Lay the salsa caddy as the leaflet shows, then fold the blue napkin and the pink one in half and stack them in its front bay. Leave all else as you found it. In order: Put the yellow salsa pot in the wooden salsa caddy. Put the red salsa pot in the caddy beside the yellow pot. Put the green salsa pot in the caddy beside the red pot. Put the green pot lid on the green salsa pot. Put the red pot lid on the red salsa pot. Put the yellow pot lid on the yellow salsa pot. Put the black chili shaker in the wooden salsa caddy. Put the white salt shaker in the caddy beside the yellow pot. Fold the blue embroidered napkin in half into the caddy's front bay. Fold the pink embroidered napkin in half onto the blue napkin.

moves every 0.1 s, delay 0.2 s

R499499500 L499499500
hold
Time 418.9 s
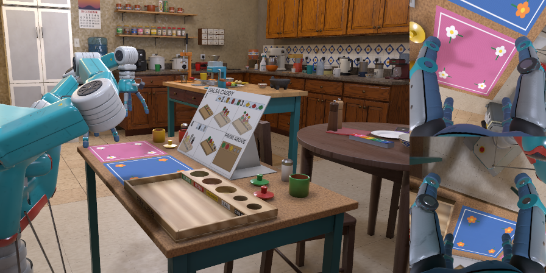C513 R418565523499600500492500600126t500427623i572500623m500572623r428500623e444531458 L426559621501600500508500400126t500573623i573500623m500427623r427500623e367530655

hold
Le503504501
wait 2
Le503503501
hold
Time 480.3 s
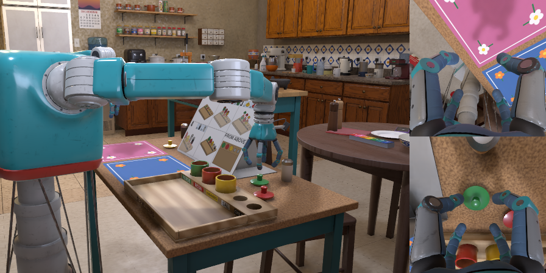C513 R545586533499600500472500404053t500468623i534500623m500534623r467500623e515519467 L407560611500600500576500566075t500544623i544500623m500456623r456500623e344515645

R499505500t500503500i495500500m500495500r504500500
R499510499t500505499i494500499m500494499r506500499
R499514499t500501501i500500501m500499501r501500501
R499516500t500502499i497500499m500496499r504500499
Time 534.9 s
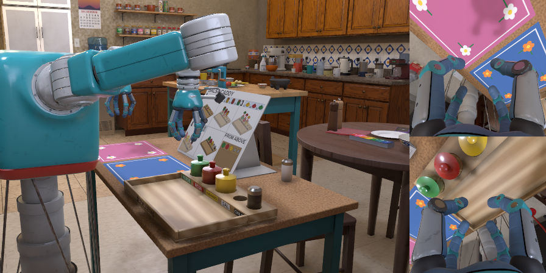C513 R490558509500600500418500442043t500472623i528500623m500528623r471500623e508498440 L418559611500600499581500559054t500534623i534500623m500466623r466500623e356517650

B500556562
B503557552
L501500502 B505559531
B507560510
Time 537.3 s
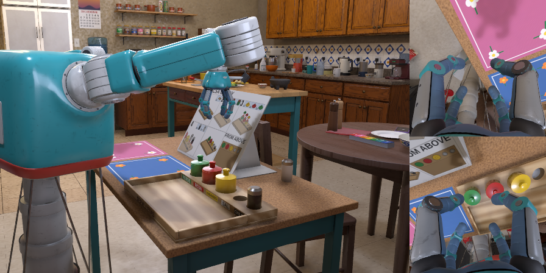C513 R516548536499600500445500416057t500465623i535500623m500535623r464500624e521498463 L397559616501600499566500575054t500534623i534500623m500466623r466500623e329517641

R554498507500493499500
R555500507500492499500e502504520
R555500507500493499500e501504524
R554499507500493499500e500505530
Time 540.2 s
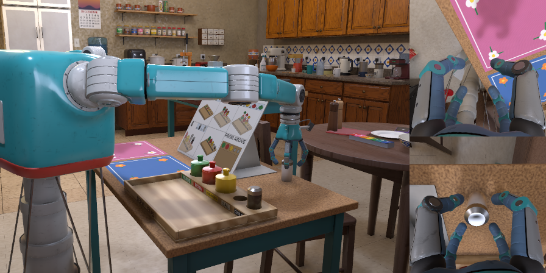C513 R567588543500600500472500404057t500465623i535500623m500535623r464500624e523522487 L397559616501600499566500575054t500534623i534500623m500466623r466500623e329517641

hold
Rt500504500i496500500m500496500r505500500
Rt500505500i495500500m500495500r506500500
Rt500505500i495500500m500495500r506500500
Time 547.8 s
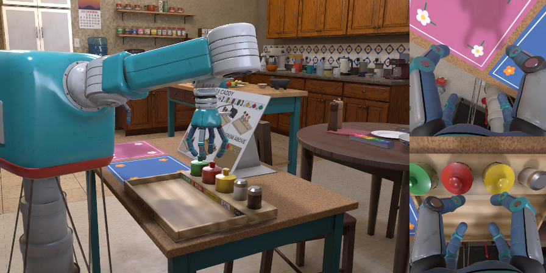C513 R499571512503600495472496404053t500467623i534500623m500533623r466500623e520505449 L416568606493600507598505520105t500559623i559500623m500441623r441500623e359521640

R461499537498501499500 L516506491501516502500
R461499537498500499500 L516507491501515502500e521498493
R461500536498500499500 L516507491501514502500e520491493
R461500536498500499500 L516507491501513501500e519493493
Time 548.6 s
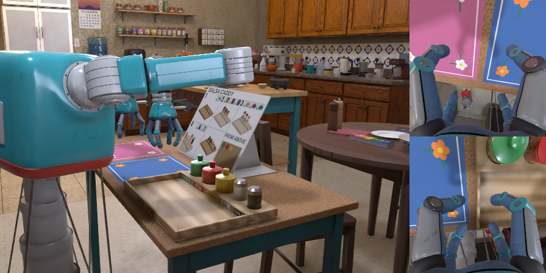C513 R467572543507599487471490405053t500467623i534500623m500533623r466500623e517512505 L430575599492599513597511478105t500559623i559500623m500441623r441500623e377521634

R489513509 L504505497
R495508503
hold
hold
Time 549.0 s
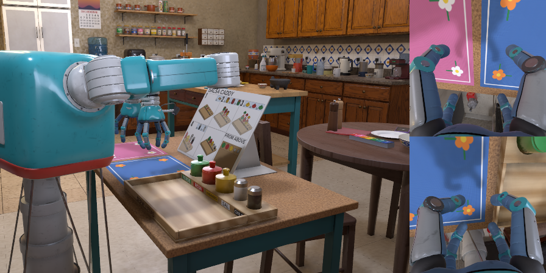C513 R460578550508599486471488405053t500467623i534500623m500533623r466500623e512515513 L434578598492599513596511473105t500559623i559500623m500441623r441500623e379522633

R500499499
Rt500495500i504500500m500504500r496500500 L500499499
R500501499t500487500i513500500m500513500r487500500 L500501499501501499500
R500504498t500480500i520500500m500521500r480500500 L500504499
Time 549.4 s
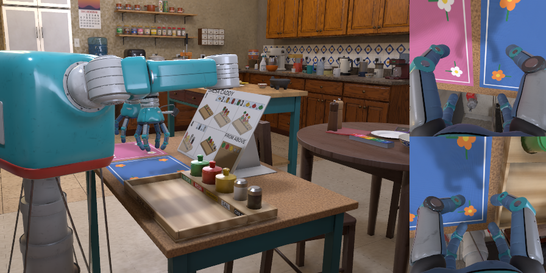C513 R460578550508599486471489405053t500467623i534500623m500534623r466500623e513515513 L434578598492599513596511473105t500559623i559500623m500441623r441500623e379522633

R500507498t500479500i522500500m500522500r479500500 L500506499
R500508498501500499500 L500507500
R499510498 L500509500501500499500
R499511498 L500511500
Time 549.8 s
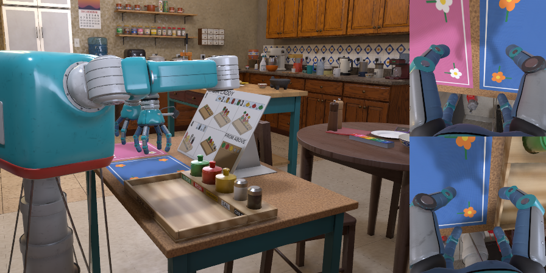C513 R460580549508599486471489405096t500445623i554500624m500554624r446500624e513517512 L434580598493599514595511472105t500559623i559500623m500441623r441500623e379524633

R500513498 L500512499501500499500
R500514498501500499500r499500500 L500512499
R500514498 L500512499500500499500
R500513499 L500513500500500499500
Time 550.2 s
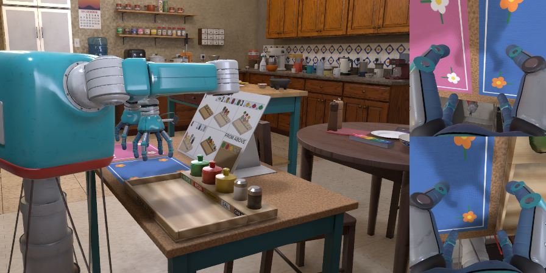C513 R460586549509599487471490405105t500441623i559500623m500559623r442500623e513521513 L434585598494599515596510472105t500559623i559500623m500441623r441500623e379527632

R500514498 L500513500501500499500
R499514498501500499500 L501512499
R499513499e499505501 L501511499500500499500
R500511499 L499511499
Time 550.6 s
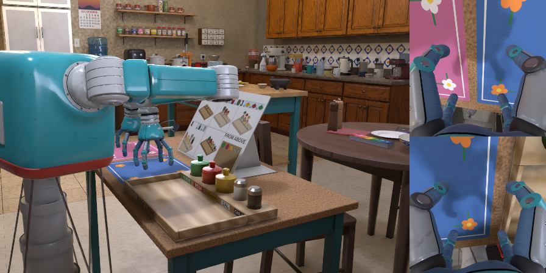C513 R460593548510599488471491405105t500441623i559500623m500559623r441500623e512525513 L434591598495599516596509472105t500559623i559500623m500441623r441500623e379530632

R500509499 L499510500
R499509498 L500508500
R500506499 L500505499
R500504500 L499504499
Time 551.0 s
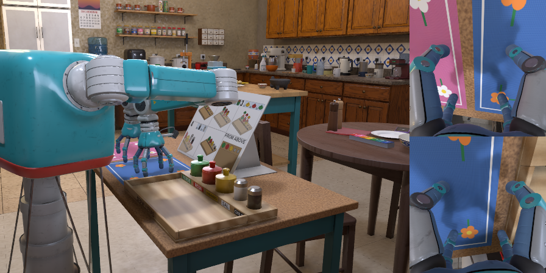C513 R460598548510599488471492405105t500441623i559500623m500559623r441500623e512527513 L435597598496599516596508472105t500559623i559500623m500441623r441500623e379533631

R500503500
Rr499500500 L500502500
hold
R500503499499501499500
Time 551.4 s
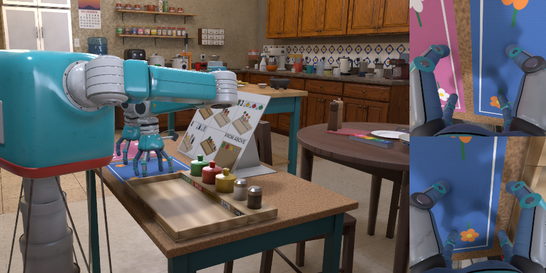C513 R460599548509599489472492404105t500441623i559500623m500559623r442500623e512528512 L435598598496599515596508472105t500559623i559500623m500441623r441500623e379533631

Rr498500500 Lr499500501
hold
hold
R501502500498500501500r497500501 L500501500500500503500
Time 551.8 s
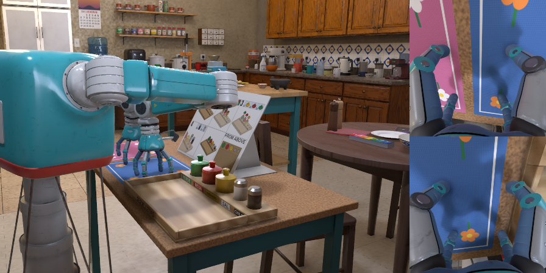C513 R460599548509599489471491405105t500441623i559500623m500559623r442500623e512528512 L435598598496599515596508472105t500559623i559500623m500441623r441500623e379533631

R502501500496500504500 L500502500498500506500
R501501500497501503500 L500501500
R501501499498501501500r501500500 L499501500500500502500
R501502499
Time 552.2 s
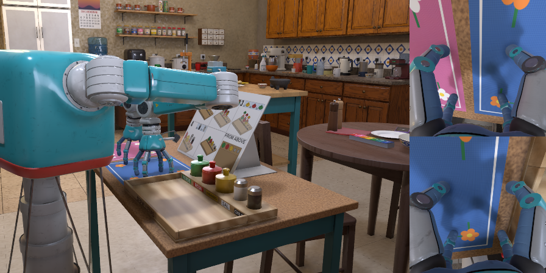C513 R460599548504599486472488405104t500441623i559500623m500559623r439500623e513528511 L435598598491599512595512472105t500559623i559500623m500441623r440500623e380533631

Lr501500500
R500502499t500504501i497500500m500496500r503500500 Lt500496500i496500500m500504500r503500500
R499502499499500498500t500512501i489500500m500488500r511500500 L498502498501500500500t500488500i488500500m500512500r511500500
R497502499500500497500t500511500i489500500r511500500 L497502497502500499500i488500500r511500500
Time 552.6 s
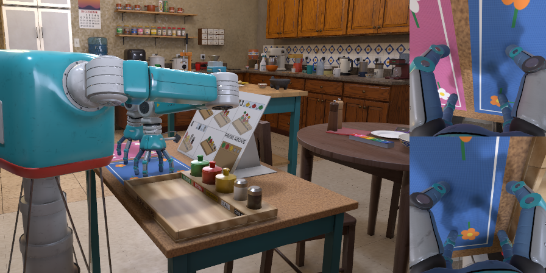C513 R460599548504599487472488405104t500441623i559500623m500559623r441500623e513528511 L435598598491599513595512472105t500559623i559500623m500441623r440500623e380533631

R496502498t500510500i489500500m500490500r511500500 L496501496i495500500m500510500r511500500
R496502498t500508500i496500500m500495500r505500500 L497501497501500500500t500493500i495500500m500505500r505500500
R497502499498500500500t500505500i497500500r505500500 L498501497r505500500
R496502499t500498500i495500499m500494499r507500500 L498501498t500506500i499500500r502500500
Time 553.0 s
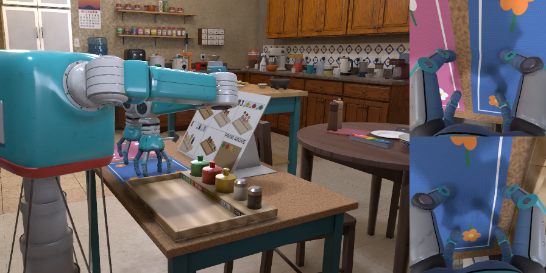C513 R459600549507599488471490405083t500450623i547500623m500547623r450500623e512529512 L435598597493599513595511472082t500548623i549500623m500453623r449500623e380534631

R496502499t500499500i493500499m500493499r508500500 L498501497t500502500i493500499m500507499r508500500
R496502499t500501500i492500499m500492499r509500500 L498501497t500499500i492500499m500510499r509500500
R495502499t500503500i494500500m500494500r509500500 L498501497
R496502499t500504500i495500500m500495500r509500500 L498501497500500501500t500497500i494500500m500506500r508500500
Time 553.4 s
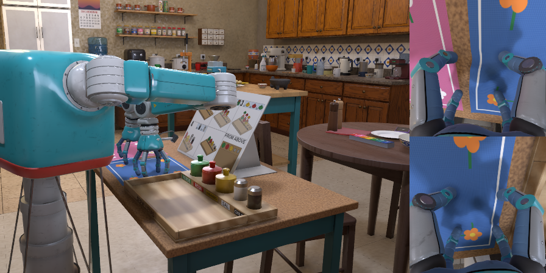C513 R458600549507599488471490405076t500451623i542500623m500541622r454500623e511529513 L434599596493599514595510472078t500548623i544500623m500457623r453500623e380534630

R497502499r507500500 Lt500497500
Rr505500500 Li498500500
Lt500498501i508500501m500491501r495500501
hold
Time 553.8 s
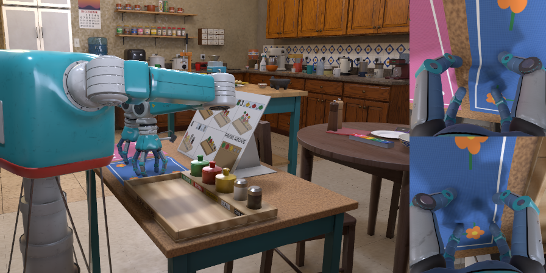C513 R457600549507599488471490405069t500453623i537500623m500536622r459500623e511529514 L434599595493599513596510472069t500547623i537500622m500464623r461500623e381534630

Ri501500500m500501500r503500500 Lt500498500r494500500
Lr495500500
Rr502500500 Lr495500500
R500499500500500500500 L500499500500500500500t500498500r495500500
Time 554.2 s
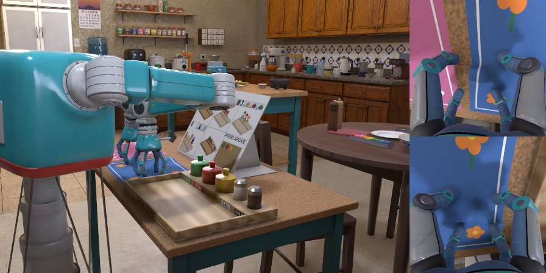C513 R457600549507599488471490405069t500453623i536500623m500535622r459500623e511529514 L434599595494599513596510472077t500546623i544500623m500456624r458500623e381534630

Lr494500500
Rr502500500 Lr494500500
R499499499 L499499499t500501500
Lt500501500
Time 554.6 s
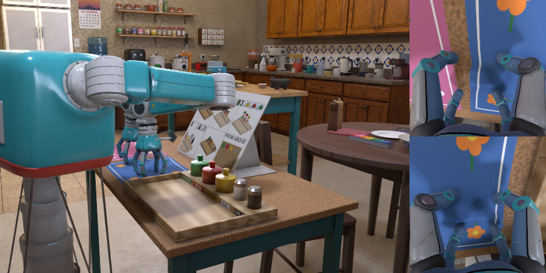C513 R457600550507599488471490405068t500454623i537500623m500536622r461500623e511529514 L435599595494599513596510472076t500544623i545500623m500456623r455500623e380534630

hold
L499499499
R499500498498499500500 L498500498501500501500
R498501497 L497501498r498500501
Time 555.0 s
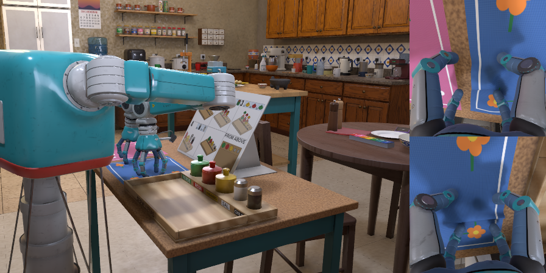C513 R457600550507599488471490405068t500454623i537500623m500536622r461500623e511529514 L435599595493599513596510472076t500545623i545500623m500456623r454500623e380534630

R498502497498499500500 L497501499500500501500
Lr498500501
hold
hold
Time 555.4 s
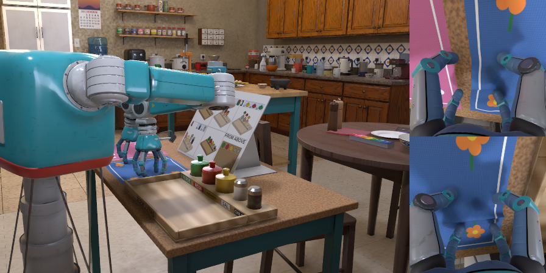C513 R457600549507599487471489405069t500453623i537500623m500536622r462500623e510529515 L434598595493599513596511472077t500546623i545500623m500456623r454500623e381534630

R497502499t500504500i498500500m500498500r503500500 L497502498t500495500i495500500m500505500r504500500
R496502499t500505501i496500500m500496500r505500500 L497502497t500491500i492500500m500507500r508500500
R495502499i495500500m500495500 L497502496501500501500t500496499i494500499m500506499r506500499
R495502499t500505501r504500500 L497502497t500495499i495500499m500506499r506500499
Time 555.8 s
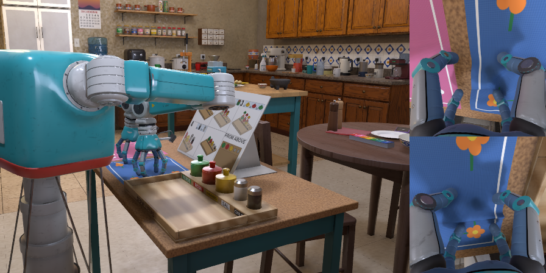C513 R457600549507599487471489405068t500454622i536500623m500535622r463500623e510529515 L434599594493599513596511473073t500544623i543500623m500457624r456500623e381534630

R494503499t500506500i496500500m500497500r503500500 L497502497t500496499i495500499m500505499r506500499
R494503499m500497500r503500500 L497501496r505500500
R494503499498499502500t500506500i497500500m500497500r503500500 L497501496t500495500i497500500m500503500r504500500
R494503499t500506500i497500500m500497500 L497501496499500502500i497500500m500503500r503500500
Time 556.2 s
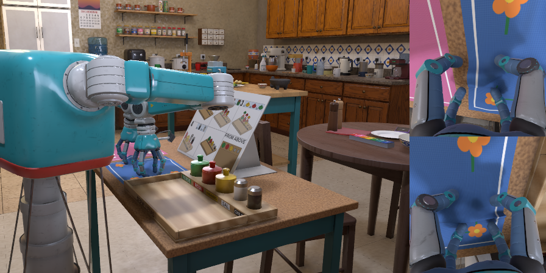C513 R456600550508599487471490405061t500456623i531500623m500531622r467500623e509529516 L434599593493599514596511473062t500540622i536500622m500464623r462500622e381535630

Rm500497500r503500500 Lt500496501m500503500r503500500
Rt500505499i497500499r503500499 Lt500496501i497500500m500503500r503500500
Rt500506499m500497499r503500499 Lt500496500m500503500r503500500
Rt500505500 Lt500495500i497500500m500503500r503500500
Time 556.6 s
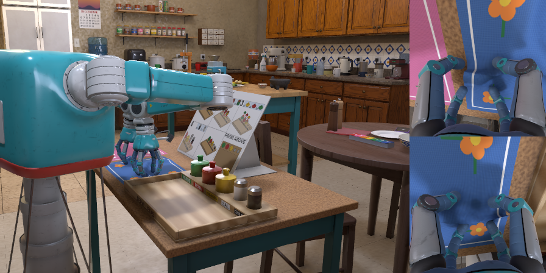C513 R455600550507599487471490405054t500459623i528500622m500527622r470500623e509530517 L433599592492599513596512473056t500537622i533500622m500468622r466500622e382535630

Rt500505500i499500500 Li497500500
Rm500499500 Lt500495500m500502500r502500500
Ri499500500
Rr501500500
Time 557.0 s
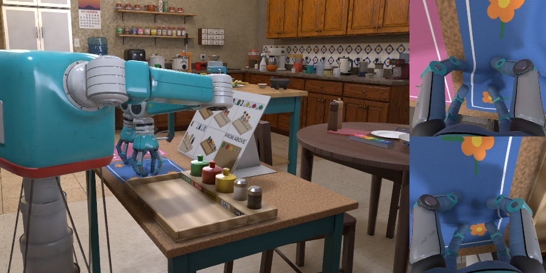C513 R455600550507599487471489405051t500460622i527500622m500525621r472500622e509530517 L433599592492599513596511473051t500535623i530500622m500471622r469500622e382535630

R497502497 L497502499t500496500i498500500m500502500r502500500
R495503498 L497502498
R494503498t500505500i499500500 L497502496t500495500i498500500m500503500r503500500
R494503498497500502500m500499500r501500500 L496502496t500495499i498500499
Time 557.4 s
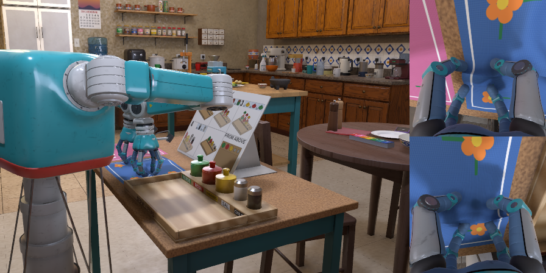C513 R454600550507599487471489405050t500461622i526500622m500525622r473500622e509530517 L433599592492599513596511473047t500533623i528500622m500472622r471500622e382535629

R494503498t500504500 L496502496500501502500i497500499m500503499r503500499
R493503498i499500500 L497502496t500496500r503500500
R493503498498499502500m500499500r501500500 L497502495500500502500i498500500
R493503499t500503500i499500500 L497502495499500502500t500498500i498500500m500502500
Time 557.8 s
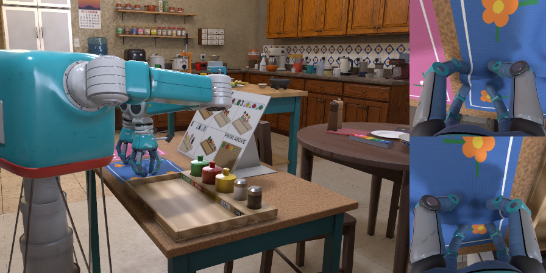C513 R453600551506599486471488405047t500464622i525500622m500524622r474500622e508530518 L433599590491599513595512472040t500528622i526500622m500475622r474500622e382535629

Ri499500500m500499500r501500500 Lt500498500i498500500m500502500r502500500
R496503498t500502501i498500500m500499500r501500500 Li498500500m500502500
R497503498498499501500t500502501m500499500r501500500 Li498500500m500502500
Rm500499500r501500500
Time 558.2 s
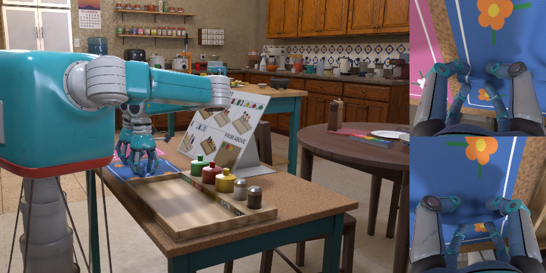C513 R452600551505599486471488405043t500466622i524500622m500523622r475500622e508531518 L433599589490599512595513473035t500525622i524500621m500477622r476500622e383535629

Rt500502501i498500500m500498500r502500500 Lt500499500i498500500m500502500r502500499
R496503498499499500500t500508499i492500497m500491497r509500497 L497501498501500500500t500494498i492500497m500509497r509500497
R496503498500499498500t500514497i483500493m500483493r517500493 L498501497502500498500t500488496i484500493m500516493r517500493
R496503498500499498500t500517495i481500491m500480491r520500491 L499501497502500497500t500486495i481500491m500519491r519500491
